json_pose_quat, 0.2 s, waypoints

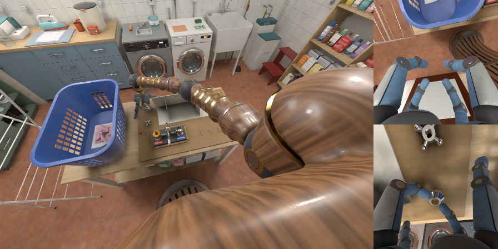R 837 -50 838, 0 0 -100, 92 38 0, 38, tips 0 -32 163, 126 0 173, 1 26 163, -129 0 170. L 386 480 1306, 0 0 -100, 34 -94 0, 60, tips 0 40 178, 40 0 178, 0 -40 179, -40 0 178. Base. Head -28 58. Camera 98 -29 1657, 46 -25 -85, -47 -88 0
{"right": {"position": [0.837, -0.050, 0.838], "rotation": [0.003, 0.555, 0.832, 0.000], "gripper": 0.038, "thumb": [0.000, -0.032, 0.163], "index": [0.126, 0.000, 0.173], "middle": [0.001, 0.026, 0.163], "ring": [-0.129, 0.000, 0.170]}, "left": {"position": [0.386, 0.480, 1.306], "rotation": [0.002, 0.985, 0.172, -0.001], "gripper": 0.060, "thumb": [0.000, 0.040, 0.178], "index": [0.040, 0.000, 0.178], "middle": [0.000, -0.040, 0.179], "ring": [-0.040, 0.000, 0.178]}, "base": [0.000, 0.000, 0.000], "head": [-0.489, 1.016]}

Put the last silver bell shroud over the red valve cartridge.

{"right": {"position": [0.828, -0.045, 0.938], "rotation": [0.002, 0.549, 0.836, -0.001], "gripper": 0.024, "thumb": [0.000, -0.028, 0.161], "index": [0.130, 0.000, 0.171], "middle": [0.000, 0.019, 0.159], "ring": [-0.119, 0.000, 0.176]}, "left": {"position": [0.386, 0.479, 1.306], "rotation": [-0.001, 0.986, 0.167, -0.001], "thumb": [0.000, 0.039, 0.179], "index": [0.041, 0.000, 0.179], "middle": [0.000, -0.040, 0.178], "ring": [-0.041, 0.000, 0.179]}, "head": [-0.480, 1.017]}
